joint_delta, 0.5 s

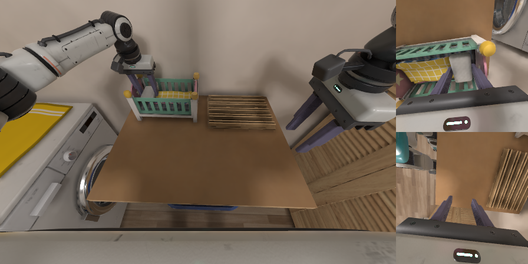R joints 109 66 -88 127 -74 100 -27, 351 -265 180, 5 0 -100, 100 -3 5, 60. L joints 89 26 -83 57 80 -85 29, 659 224 101, 21 -1 -98, 3 100 0, 59. Torso joints 391. Base. Head 0 52. Camera 145 0 465, 62 0 -79, 0 -100 0

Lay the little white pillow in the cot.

L493499500499497507500491
